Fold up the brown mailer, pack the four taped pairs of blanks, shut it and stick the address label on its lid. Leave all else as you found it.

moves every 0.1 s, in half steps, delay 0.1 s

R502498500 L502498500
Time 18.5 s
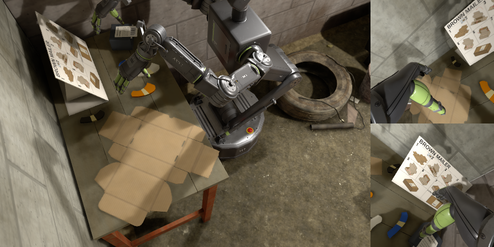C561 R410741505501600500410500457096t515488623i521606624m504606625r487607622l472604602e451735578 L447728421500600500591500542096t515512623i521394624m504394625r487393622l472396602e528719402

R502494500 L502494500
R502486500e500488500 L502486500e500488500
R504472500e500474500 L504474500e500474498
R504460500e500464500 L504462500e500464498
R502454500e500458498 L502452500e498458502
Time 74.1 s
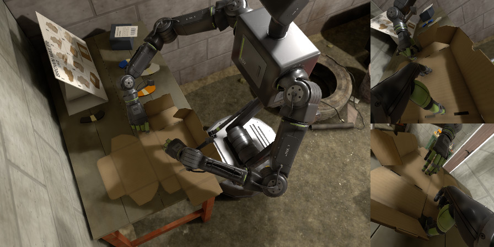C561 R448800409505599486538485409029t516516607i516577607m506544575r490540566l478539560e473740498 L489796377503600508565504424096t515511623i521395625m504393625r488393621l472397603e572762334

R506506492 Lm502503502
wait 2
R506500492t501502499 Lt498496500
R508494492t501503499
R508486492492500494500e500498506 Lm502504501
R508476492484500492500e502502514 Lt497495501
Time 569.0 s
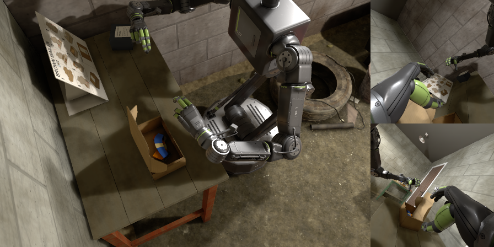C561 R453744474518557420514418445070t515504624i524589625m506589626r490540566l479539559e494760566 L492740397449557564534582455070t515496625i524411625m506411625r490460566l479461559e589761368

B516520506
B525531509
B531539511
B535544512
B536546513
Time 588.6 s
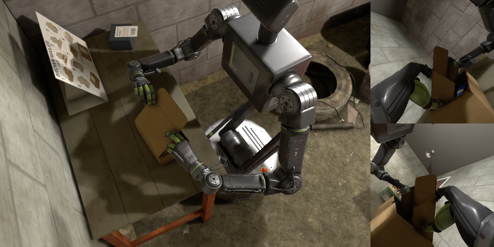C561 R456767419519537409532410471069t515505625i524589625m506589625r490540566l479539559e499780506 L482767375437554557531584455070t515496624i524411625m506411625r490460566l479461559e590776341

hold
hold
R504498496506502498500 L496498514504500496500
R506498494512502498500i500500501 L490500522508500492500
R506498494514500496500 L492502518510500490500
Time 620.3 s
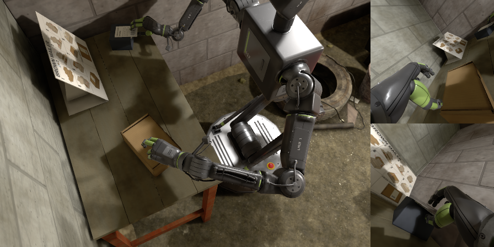C561 R428782542410540515459409499025t515527624i524568625m506567625r490541566l478539560e526735571 L468757362452584526574554460070t515496624i524411626m506411625r490460566l478461560e580744328

Ri500497500m500496500
Rt500503500i500497500m500496500
Rt500503500i500496500m500496500
Rt500504500m500496500
Ri500496500m500496500
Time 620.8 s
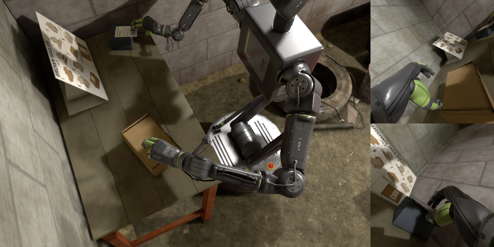C561 R428782542410540515459409499015t515532624i524563625m506561625r490541566l478539560e526735571 L468757362452584526574554460070t515496624i524411626m506411625r490460566l478461560e580744328

Rt500504500i500496500m500496500
Rt500504500i500496500m500495500
Rt500504500i500496500m500495500
Rt500504500i500496500m500495500
Rt500504500i500496500m500495500
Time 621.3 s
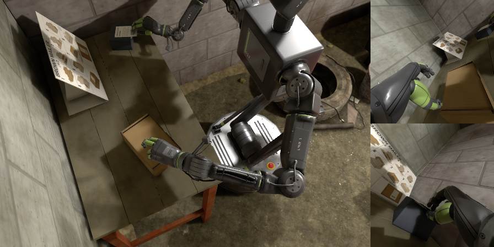C561 R428782542410540515459409499003t515537624i524557625m506554625r490541566l478539560e526735571 L468757362452584526574554460070t515496624i524411626m506411625r490460566l478461560e580744328

Rt500504500i500496500
Rt500504500i500496500m500499500
Rm500499499
Rt500505498i499499499m499496498r500500499l500500499
Rt500507497i499498498m499494497r500500497l501500497
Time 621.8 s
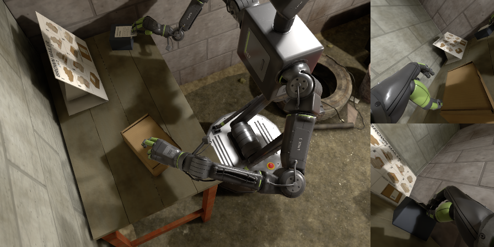C561 R428781542410540515459409499000t515539625i524553625m507553626r490541566l478539560e526735571 L468757362452584526574554460070t515496624i524411626m506411625r490460566l478461560e580744328

Ri499498499
Rt501508497i500497499m500494498r500500497
Rr500500497l500500498
Rl500500498
R504496498t500508498r500500497l500500498
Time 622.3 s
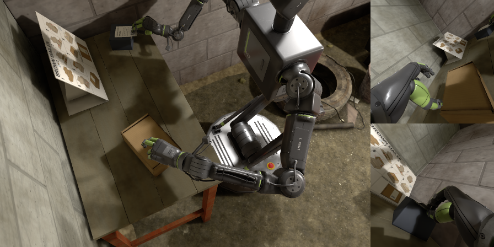C561 R428781542410540515459409499000t516539624i524553625m507551626r490540561l479539556e526735571 L468757362452584526574554460070t515496624i524411626m506411625r490460566l478461560e580744328

R510492498r500500497l501501498
R516486498l500501498
R526478498
R528470500r500501499l500501498
R520460496
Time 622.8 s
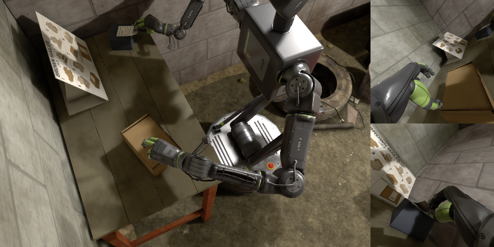C561 R432777542410540515459409499000t515540624i524553625m507551626r490541558l479541553e525728573 L468757363452584526574554460070t515496624i524411626m506411625r490460566l478461560e580744328

R512450488
R510442484r499501499
R510438482
R512446480
R514460474500498500500
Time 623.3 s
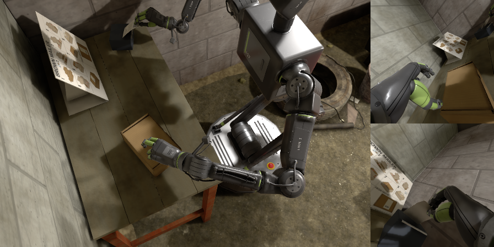C561 R435763538410540515459409499000t515540624i524553625m507551626r490542557l479541552e522712573 L468757362452584526574554460070t515496624i524411626m506411625r490460566l478461560e580744328

R512472464500492500500
R510480454500490502500
R511484440500488502500
R511486428500488500500
R509488418500488500500
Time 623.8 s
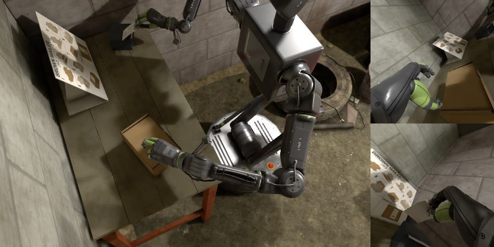C561 R437758524409540507460409496000t515540624i524553625m507551626r490542557l479541552e522714573 L468757362452584526574554460070t515496624i524411626m506411625r490460566l478461560e580744328

R507488410500488500500
R507490402500488500500
R507490398500488502500
R507492398500488502500
R507494396500486500500
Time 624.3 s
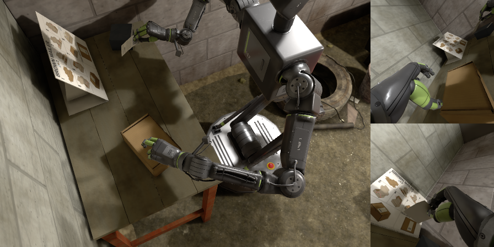C561 R438756496408540497460409491000t515540624i524553625m507551626r490542557l479541552e524741568 L468757362452584526574554460070t515496624i524411626m506411625r490460566l478461560e580744328

R509494396500486500500e480580448
R511494400500486500500e476568444
R511496408500488500500e478560444
R513498416500488500500e480550446
R515500420500488500500e482542448
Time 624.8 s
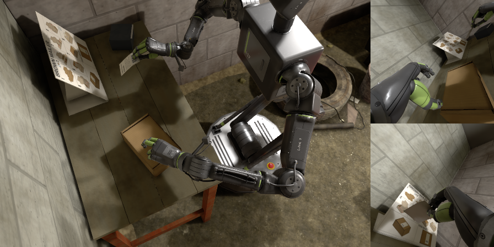C561 R440755469409540487462409486000t515540624i524553625m507551626r490542557l479541552e519760552 L468757362452584526574554460070t515496624i524411626m506411625r490460566l478461560e580744328

R515500422500488500500e482538448
R513498424500488500500e482534446
R515498424500488500500e484532446
R515498426498488500500e484528446
R515500426498488500500e484524444
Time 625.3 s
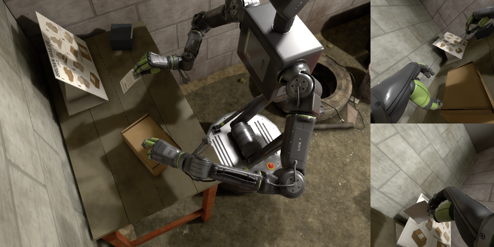C561 R444755447411540477463409482000t515540624i524553625m507551626r490542557l479541552e514770537 L468757362452584526574554460070t515496624i524411626m506411625r490460566l478461560e580744328

R515500426500490500500e484520444
R515498428500490500500
R517498428500488500500
R517500428500488500500
R517500428500488500500
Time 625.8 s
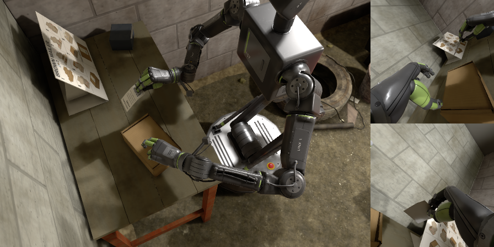C561 R448755426414540468465409479000t515540624i524553625m507551626r490542557l479541552e511775522 L468757362452584526574554460070t515496624i524411626m506411625r490460566l478461560e580744328

R517500428500488500500e488506446
R519500430500488500500e486504448
R519500432498490500500e490504448
R519500432498490500500
R519500432500488500500
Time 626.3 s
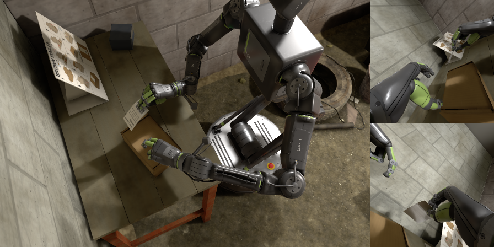C561 R453756405418540459468408476000t515540624i524553625m507551626r490542557l479541552e508776506 L468757362452584526574554460070t515496624i524411626m506411625r490460566l478461560e580744328

R519502434500488500500
R519500440500490500500
R512500464500494500500
hold
R502498504
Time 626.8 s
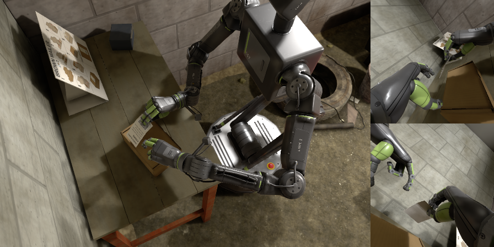C561 R456757392421540454470409473000t515540624i524553625m507551626r490542557l479541552e509777497 L468757362452584526574554460070t515496624i524411626m506411625r490460566l478461560e580744328

hold
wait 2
R500498504
R498498506
hold
hold
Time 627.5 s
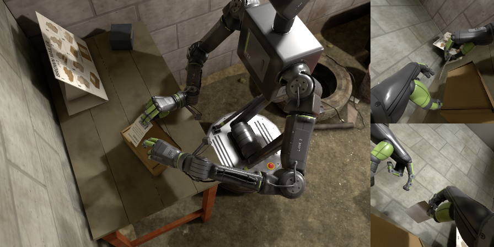C561 R456757393421540453470409473000t515540624i524553625m507551626r490542557l479541552e509777498 L468757362452584526574554460070t515496624i524411626m506411625r490460566l478461560e580744328

hold
R510512500500498500500e500500502 L474498520
R520524498 L448500538
R518532500500498500500 L438502545
R514532502 L442504544
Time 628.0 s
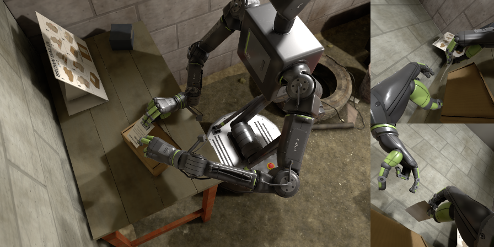C561 R459760392421540453470409472000t515540624i524553625m507551626r490542557l479541552e510778498 L460758367453584526574554460070t515496624i524411626m506411625r490460566l478461560e570746331

R510532504500498500500 L448504544
R508534504 L452508546498498502500
R510534508 L454514546
R512530512 L458522546
R512532512502500496500 L462532548
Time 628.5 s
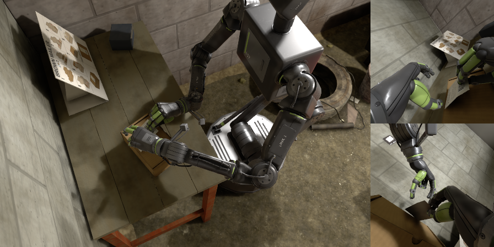C561 R461770393422540452470409472000t515540624i524553625m507551626r490542557l479541552e514781501 L446761378452584526574554460070t515496624i524411626m506411625r490460566l478461560e557748340

R508530510504500494500t501508497i499499500m499495497e504502510 L468540544
R506518506 L482538528
L496532510
L502524502
Ri500496499 L502518500
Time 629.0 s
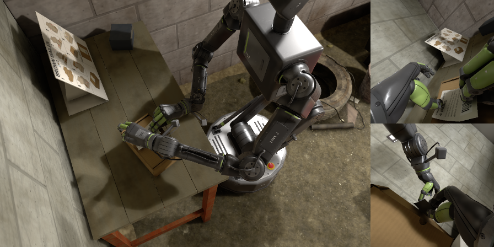C561 R463776395423543453468410470000t516540624i523554625m506550625r490542557l479541552e515781502 L440771386452584526574554460070t515496624i524411626m506411625r490460566l478461560e553752346

L502516500
L502520502
R500498502 L500518502
L500518504t498504501
Lt498506501
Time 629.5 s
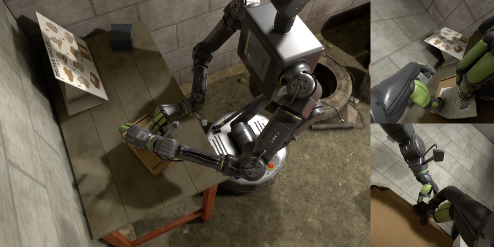C561 R463776394423543453468410470000t516540624i524552625m506551625r490542557l479541552e515781502 L440772385452584525574554460065t517491624i524411626m506411625r490460566l478461560e553753346

L500516504t497508501
Lt497511500
L502508502t496512499
L502494502t496513499
L506480506t496514498e502488490
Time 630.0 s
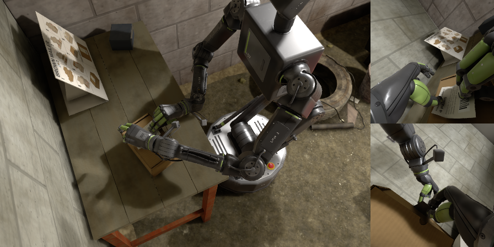C561 R462776394423543453468410470000t516540624i524553625m506551625r490542557l479541552e515781502 L440772386452584525574554460065t516490625i524411626m506411625r490460566l478461560e552752346

L518474514t497512498
R500498502 L528478524t500501499
R498498498 L534494530t502495501
R494498496 L530510526t502493501
R492500494 L516524514
